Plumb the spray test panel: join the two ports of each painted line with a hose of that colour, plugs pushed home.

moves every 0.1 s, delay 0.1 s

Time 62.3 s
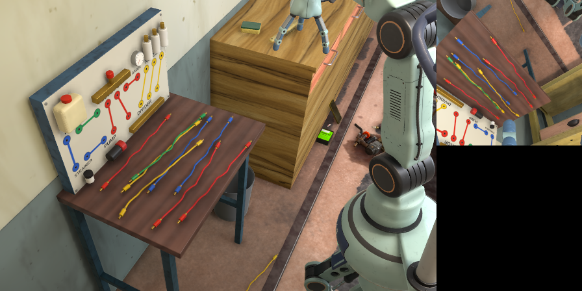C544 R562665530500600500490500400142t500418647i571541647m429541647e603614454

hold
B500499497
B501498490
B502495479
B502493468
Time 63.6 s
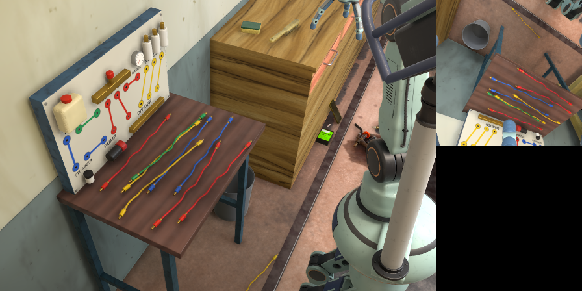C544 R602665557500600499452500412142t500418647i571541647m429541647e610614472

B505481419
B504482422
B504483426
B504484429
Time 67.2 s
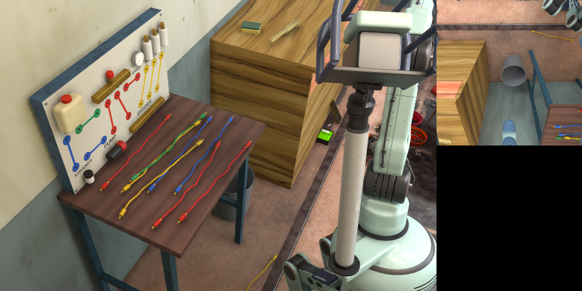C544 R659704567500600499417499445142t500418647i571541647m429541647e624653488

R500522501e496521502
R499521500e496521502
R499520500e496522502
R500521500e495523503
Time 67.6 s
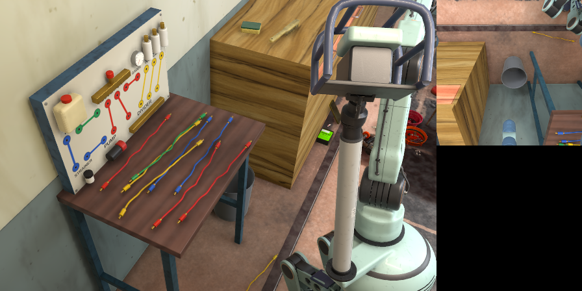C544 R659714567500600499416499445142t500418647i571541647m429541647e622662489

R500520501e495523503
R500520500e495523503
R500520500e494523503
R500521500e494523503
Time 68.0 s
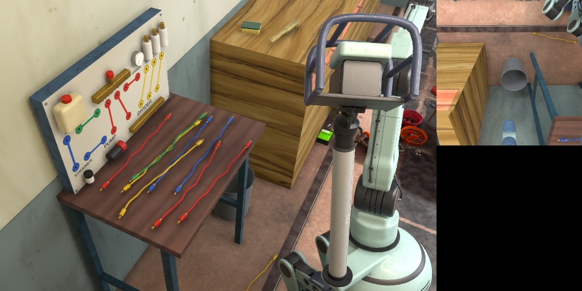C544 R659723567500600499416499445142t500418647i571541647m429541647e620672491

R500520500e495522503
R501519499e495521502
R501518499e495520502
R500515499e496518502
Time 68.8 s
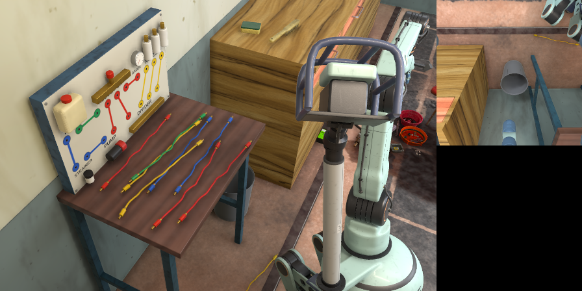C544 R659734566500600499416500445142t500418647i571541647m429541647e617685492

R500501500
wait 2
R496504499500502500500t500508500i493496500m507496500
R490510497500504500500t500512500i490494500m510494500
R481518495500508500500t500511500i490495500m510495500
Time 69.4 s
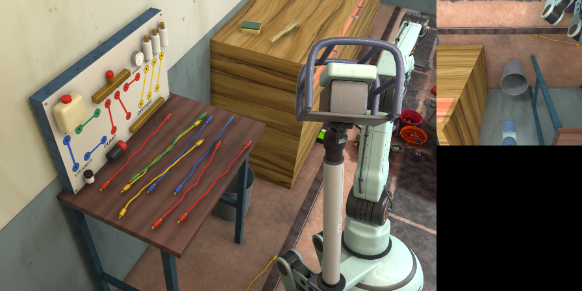C544 R658735566500600499415499447138t500423647i566538647m434538647e616684491

R473526493501512500500t500508499i491495499m509495499
R465533491501516500500t500506500i491495500m509495500
R460537490500518500500t500505500i491494500m509494500
R459539490500518500500t500506500i490494500m510494500
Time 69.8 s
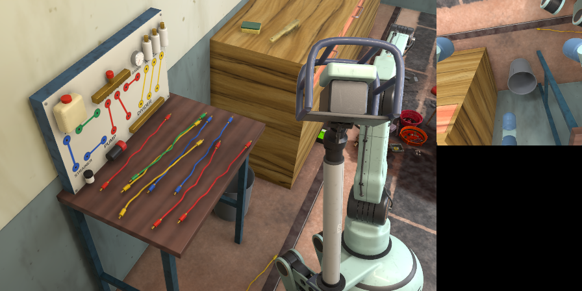C544 R645747563500600500407500464112t500434647i554532647m446532647e611683482

R459539490500518501500t500507500i490494500m510494500
R458539489500519501500t500508500i490494500m510494500
R458540489500519500500t500508500i490494500m510494500
R459539489501519500500t500508500i490494500m510494500
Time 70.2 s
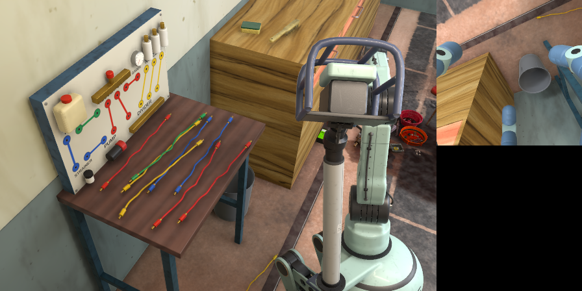C544 R625767557501600499400501495084t500444647i541523647m459523647e611682475

R458539489501519501500t500508500i489494500m511494500
R458538490500519501500t500508500i489494500m511494500
R458539490500519501500t500511500i489494500m511494500
R458540490500519501500t500512500i495497500m505497500
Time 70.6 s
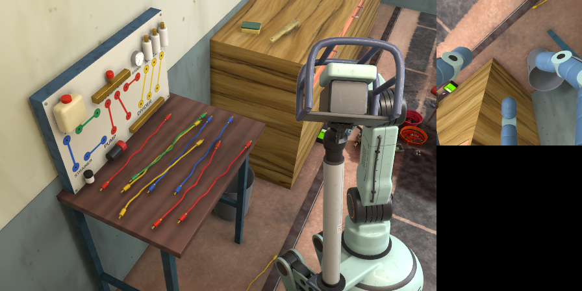C544 R609782553501600500402501520061t500453647i530517647m470517647e613682475

R459539490500519501500t500512500i496498500m504498500
R458539490500519501500t500512500
R458540490500519501500t500505498i491495497m509495497
R460541490501519501500t500504500i499499500m501499500
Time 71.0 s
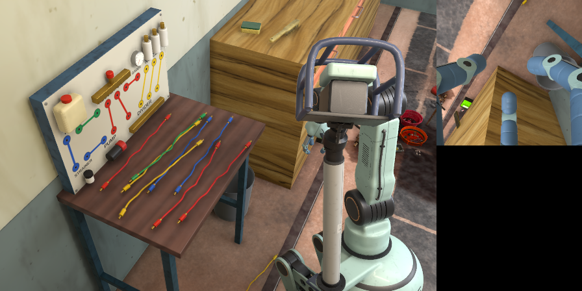C544 R591799547501600500411501546043t500469647i525514647m475514647e612683484

R463543491501518501500t500505499i494496498m506496498
R470548494500514501500t500511497i489493495m511494495
R478553497500509501500t500501501i503502501m497502501
R488558501
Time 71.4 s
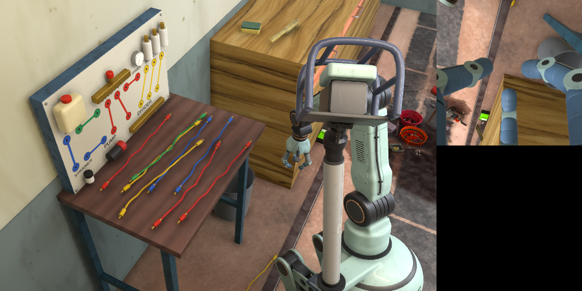C544 R577818544501600500424501565023t500477644i515509643m485509643e603690499

R495561503500501501500t500495502
R498563504t500498500
R499563504
R499562504
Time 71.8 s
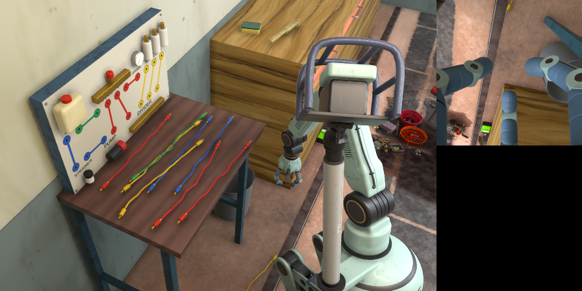C544 R574848544501600499426501567040t500472646i524514647m476514647e591705518

R499561503
R499562503
R499562503
R499562503
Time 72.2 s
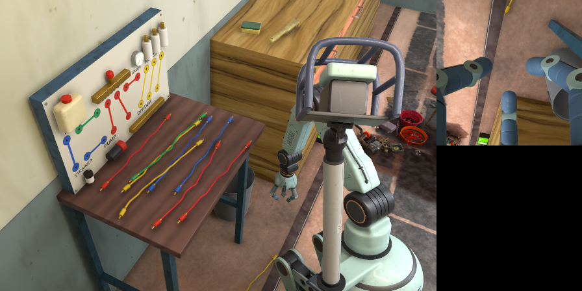C544 R573875546501600499426501567040t500472646i524514647m476514647e581727533

R500562503
R499562503
R499562503
R499562503
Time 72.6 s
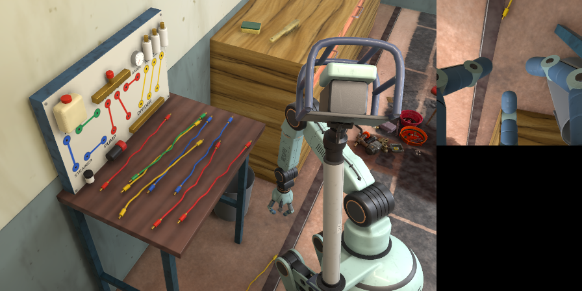C544 R573899547501600499426501567040t500472646i524514647m476514647e576753542

R499561503
R499561502
R499561502
R499558501
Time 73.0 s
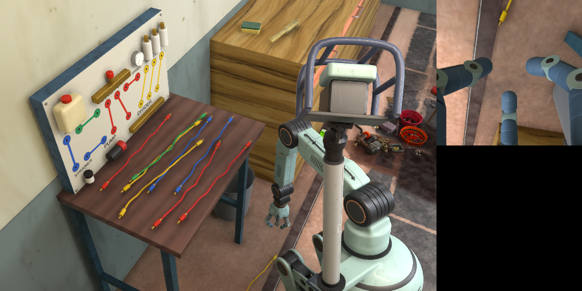C544 R572926548501600499426501567040t500472646i524514647m476514647e575780544

R500553500
R501548498
R502545497
R502544496
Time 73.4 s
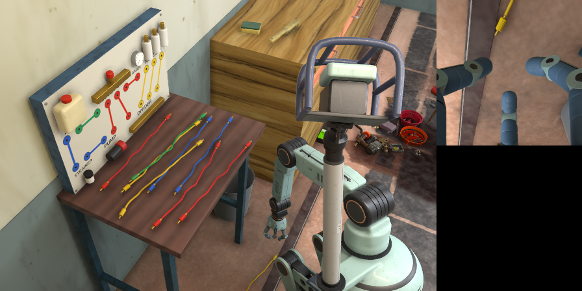C544 R572948547501600499426501567040t500472646i524514647m476514647e577802541

R503543496
R503538496
R502531497
R501522497
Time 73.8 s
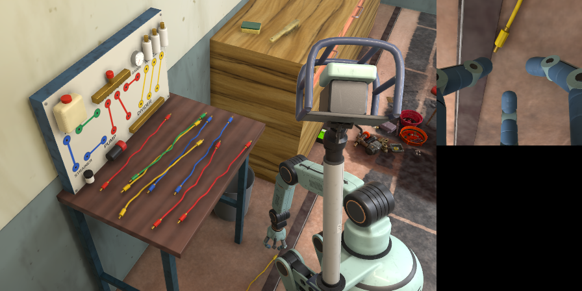C544 R573966546501600499426501567040t500472646i524514647m476514647e581819535

R501514498
R500506500
R500502500
hold
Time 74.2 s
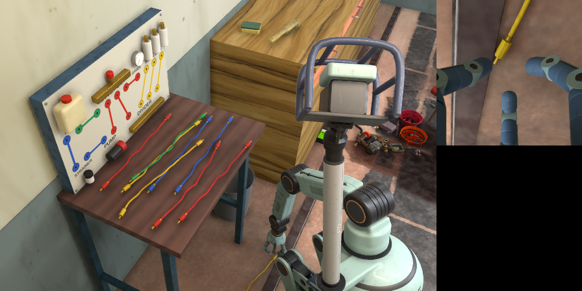C544 R574971545501600500426501567040t500472646i524514647m476514647e582823533

hold
R500503500
R501507499
R502512497500499500500
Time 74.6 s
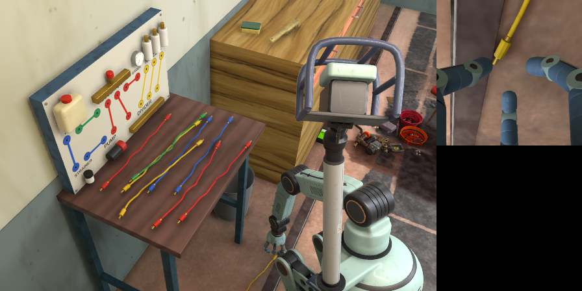C544 R574973545501600500426501567040t500472646i524514647m476514647e582824533

R503516496500498500500
R502517496
R502517497500499500500
R502514498
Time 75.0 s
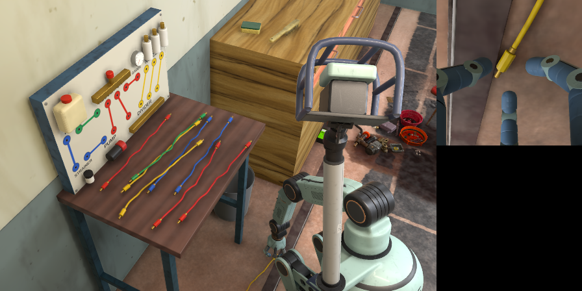C544 R575980543501600500424501565040t500472646i524514647m476514647e585832528

R501511499
R500509500
R500508500
R500507500
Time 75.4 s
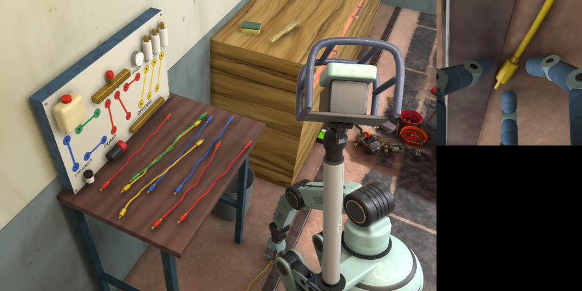C544 R575984543501600499424501565040t500472646i524514647m476514647e588838524

R500505500
R500505500501499501500t500500501
R500505500
hold
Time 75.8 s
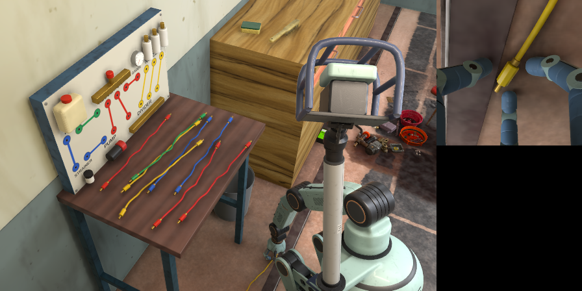C544 R575984543501600499424501565040t500472646i524514647m476514647e588838524

hold
Rt500503501i495497500m505497500
hold
Ri495497500m505497500
Rt500503501i495497500m505497500
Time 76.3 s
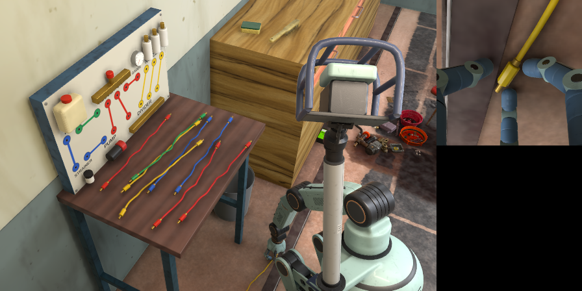C544 R575984543501600499424502565033t500473646i520511647m480511647e588838524

Rt500504501i495497500m505497500
Ri495497500m505497500
Rt500505500i495497499m505497499
Rt500505500i499499500m505497500
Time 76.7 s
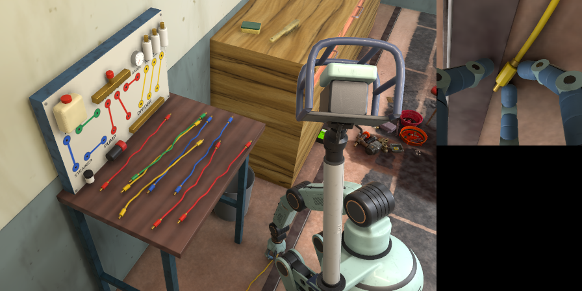C544 R575984543502600499424502565025t500474647i515509647m485509647e588838524

Rt500503500m501500500
Rt500506498i491495496m508496496
Rt500514494i481489489m517490489
Rt500521490i473485481m526485481
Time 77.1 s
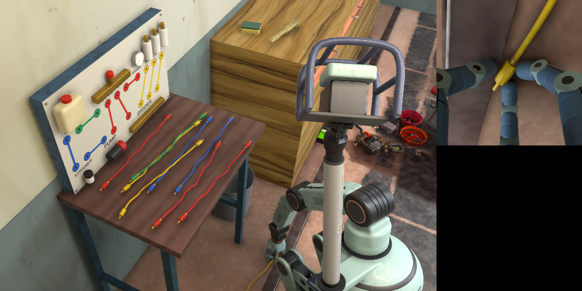C544 R575984543501600499424502564010t500480644i508505644m492505644e588838524

Rt500519491i478488483m521487483
Ri480488484m519488485
Rm519488484
hold
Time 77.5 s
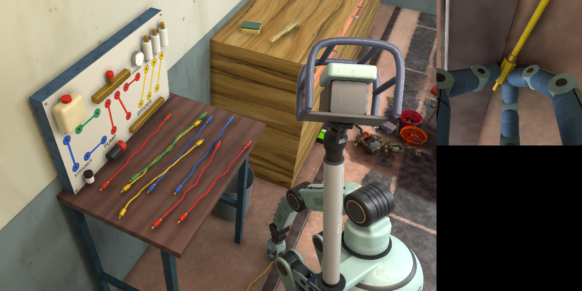C544 R575985543501600499423501564006t500481644i506504643m495504642e588838524

hold
R499499501
R498494502
R498485502
R497475504
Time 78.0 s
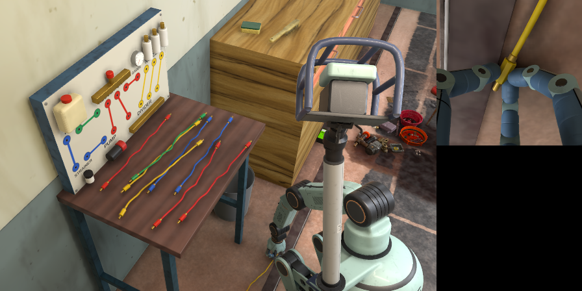C544 R575982544500600500423500564006t500482644i506504643m495504643e586835526

R496464505
R496456506
R496452507
R496453507
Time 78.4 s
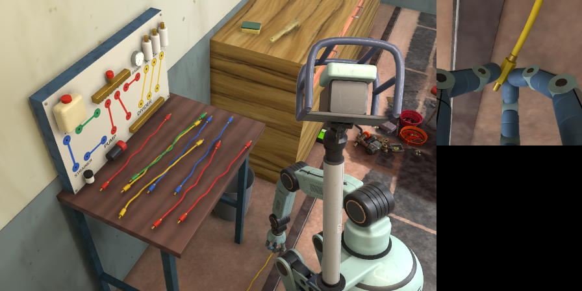C544 R573964546500600501423499564006t500482644i506504643m495504643e580815537

R495452507
R496452506
R496450505
R497448504
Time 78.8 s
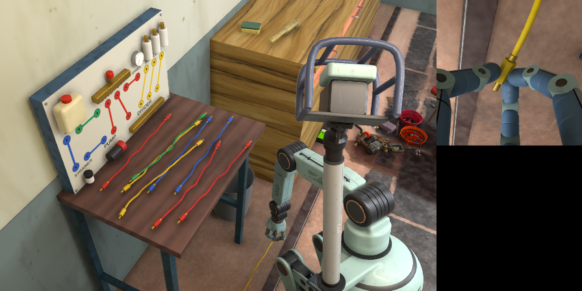C544 R571943549500600501423499564006t500482644i506504643m495504642e576793543

R499446502
R500444500
R501444498
R501444498
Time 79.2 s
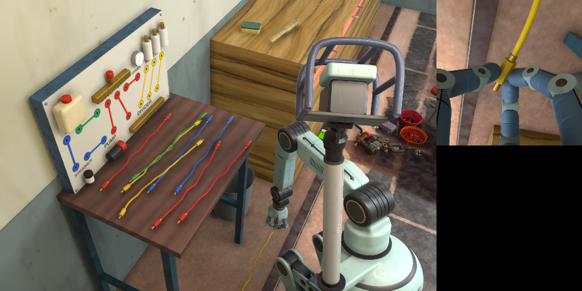C544 R571918549500600501423499564006t500482644i506504643m495505642e575769544

R501443499
R501443499
R501443498
R500443498
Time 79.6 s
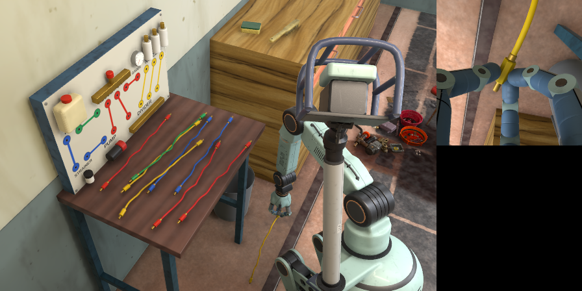C544 R572893548500600501423499564006t500482644i506504643m495505642e577744540

R500442499
R501443499
R501442498
R501442498
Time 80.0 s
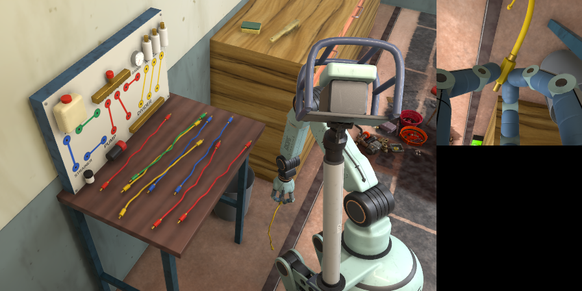C544 R573865547500600501423499564006t500482644i506504643m495505642e584721530

R501442498
R501443498
R500442499
R500443499
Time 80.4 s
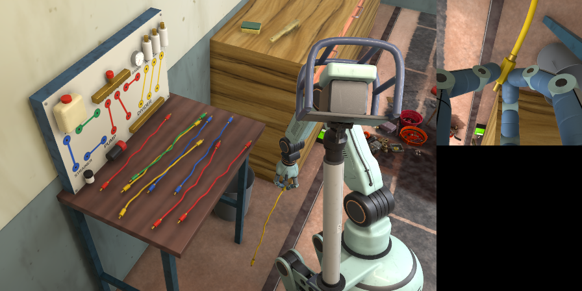C544 R573843546500600501423499564006t500482644i506504643m495505642e593702515

R501443499
R501443498
R501443498
R501443498
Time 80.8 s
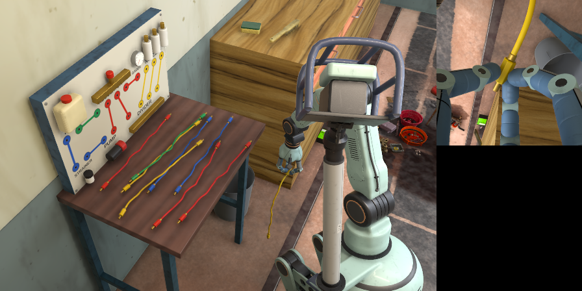C544 R573818546500600501423500564006t500482644i506504643m495505642e604689498

R501442499
R501442499
R501443499
R501443499
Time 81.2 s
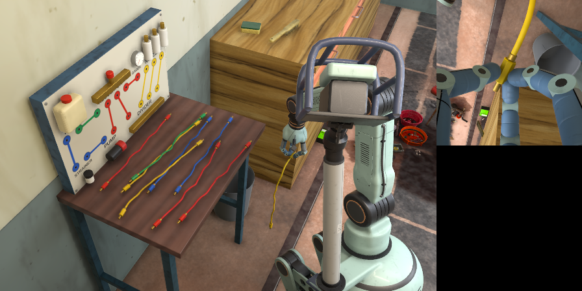C544 R574793545500600501423500564006t500482644i506504643m495505642e613683483

R500443499
R500443498
R501442498
R501443498
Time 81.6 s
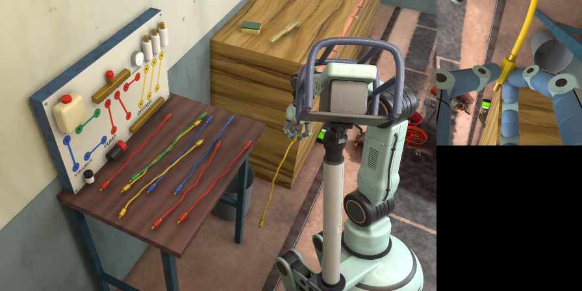C544 R575768544500600501423500564006t500482644i506504643m495505642e619681473

R501443499
R501444499
R501443499
R501445499
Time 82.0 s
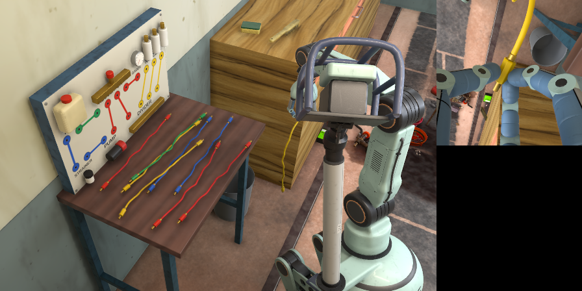C544 R575743543500600500424500564006t500482644i506504643m495505642e621681469

R500455499
R500469500
R500484501
hold
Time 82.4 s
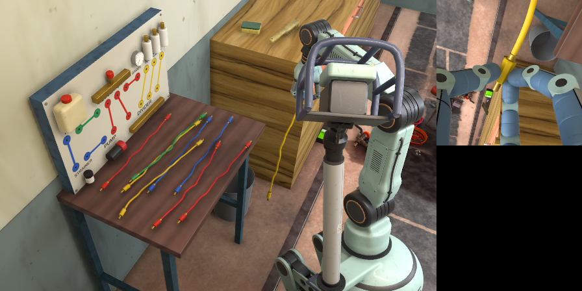C544 R575728543500600500424500564006t500482644i506504643m495505642e621681470

hold
R499501500
hold
R500498500
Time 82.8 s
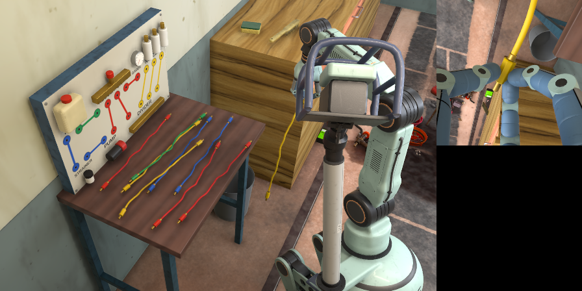C544 R575728543500600500424500564006t500482644i506504643m495505642e621681470

R500495500e500496501
R500490500e500491500
R500486500e500487500
R501482499e500484500
